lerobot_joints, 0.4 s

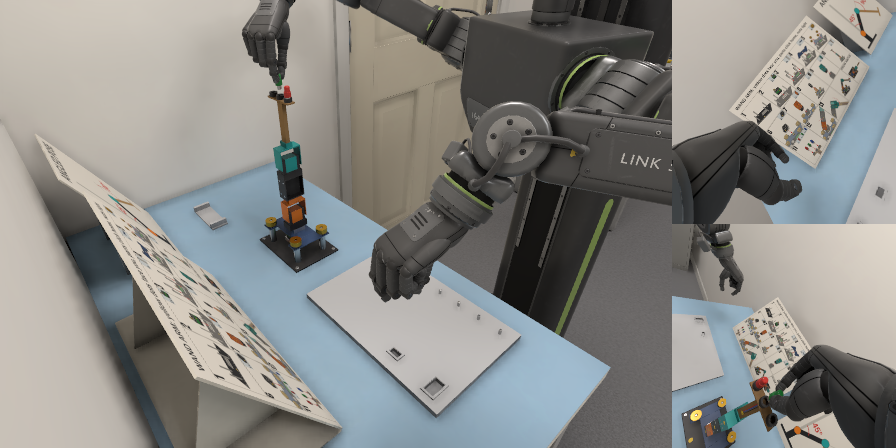R joints 120 38 -96 92 113 -64 3, 528 -72 364, -1 1 -100, 61 79 0, 0, tips 13 30 104, 14 48 106, 5 38 55, -8 36 49, -18 34 45. L joints 130 82 -123 123 73 -65 44, 473 338 213, 0 0 -100, -100 0 0, 14, tips 13 -21 105, 13 -58 105, 6 -36 62, -8 -34 56, -18 -33 50. Torso joints 631. Base. Camera 634 656 557, -21 -79 -57, -96 29 -4
{"right_j1.pos": 120.3, "right_j2.pos": 38.1, "right_j3.pos": -95.9, "right_j4.pos": 92.3, "right_j5.pos": 113.0, "right_j6.pos": -64.5, "right_j7.pos": 3.4, "right_grip.pos": 0, "right_thumb_x.pos": 13.4, "right_thumb_y.pos": 30.1, "right_thumb_z.pos": 104.3, "right_index_x.pos": 13.6, "right_index_y.pos": 48.0, "right_index_z.pos": 105.6, "right_middle_x.pos": 5.4, "right_middle_y.pos": 37.6, "right_middle_z.pos": 54.6, "right_ring_x.pos": -8.1, "right_ring_y.pos": 35.5, "right_ring_z.pos": 48.5, "right_little_x.pos": -18.1, "right_little_y.pos": 33.9, "right_little_z.pos": 44.7, "left_j1.pos": 130.3, "left_j2.pos": 82.3, "left_j3.pos": -123.1, "left_j4.pos": 122.9, "left_j5.pos": 72.9, "left_j6.pos": -65.0, "left_j7.pos": 44.3, "left_grip.pos": 17, "left_thumb_x.pos": 12.5, "left_thumb_y.pos": -20.6, "left_thumb_z.pos": 104.7, "left_index_x.pos": 12.6, "left_index_y.pos": -57.8, "left_index_z.pos": 105.4, "left_middle_x.pos": 5.5, "left_middle_y.pos": -36.4, "left_middle_z.pos": 62.2, "left_ring_x.pos": -8.0, "left_ring_y.pos": -34.0, "left_ring_z.pos": 56.0, "left_little_x.pos": -17.6, "left_little_y.pos": -32.9, "left_little_z.pos": 49.8, "t1.pos": 631.5, "forward.pos": 0.0, "left.pos": 0.0, "turn_left.pos": 0.0}

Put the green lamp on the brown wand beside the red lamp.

{"right_j1.pos": 119.5, "right_j2.pos": 39.0, "right_j3.pos": -96.1, "right_j4.pos": 93.8, "right_j5.pos": 112.3, "right_j6.pos": -62.9, "right_j7.pos": 4.5, "right_grip.pos": 0, "right_thumb_x.pos": 13.8, "right_thumb_y.pos": 37.0, "right_thumb_z.pos": 102.3, "right_index_x.pos": 14.3, "right_index_y.pos": 41.2, "right_index_z.pos": 102.9, "right_middle_x.pos": 5.4, "right_middle_y.pos": 37.1, "right_middle_z.pos": 55.2, "right_ring_x.pos": -8.1, "right_ring_y.pos": 34.7, "right_ring_z.pos": 49.2, "right_little_x.pos": -17.8, "right_little_y.pos": 33.4, "right_little_z.pos": 45.5, "left_j1.pos": 130.3, "left_j2.pos": 82.3, "left_j3.pos": -123.1, "left_j4.pos": 122.9, "left_j5.pos": 72.9, "left_j6.pos": -65.0, "left_j7.pos": 44.3, "left_grip.pos": 17, "left_thumb_x.pos": 12.4, "left_thumb_y.pos": -20.7, "left_thumb_z.pos": 104.6, "left_index_x.pos": 13.1, "left_index_y.pos": -58.1, "left_index_z.pos": 105.5, "left_middle_x.pos": 5.5, "left_middle_y.pos": -36.3, "left_middle_z.pos": 61.7, "left_ring_x.pos": -8.0, "left_ring_y.pos": -33.6, "left_ring_z.pos": 55.2, "left_little_x.pos": -17.4, "left_little_y.pos": -32.9, "left_little_z.pos": 49.9, "t1.pos": 631.5, "forward.pos": 0.0, "left.pos": 0.0, "turn_left.pos": 0.0}
